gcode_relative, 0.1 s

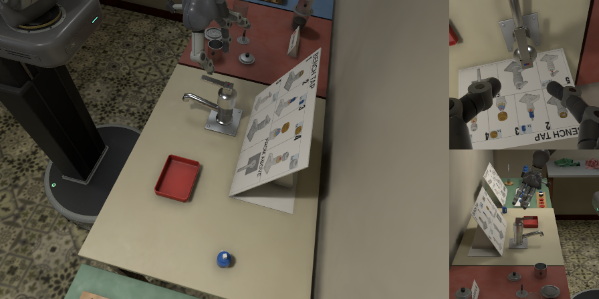R 563 27 274, 33 2 -94, 24 96 11, 64, tips 0 -45 175, 30 125 157, 0 42 178, -30 125 157. Camera 695 -588 786, -7 54 -84, 97 24 8

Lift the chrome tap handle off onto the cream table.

G91 G1 X3.6 Y4.7 Z-3.3 A-2.1 B-0.1 C3.1 S64.0
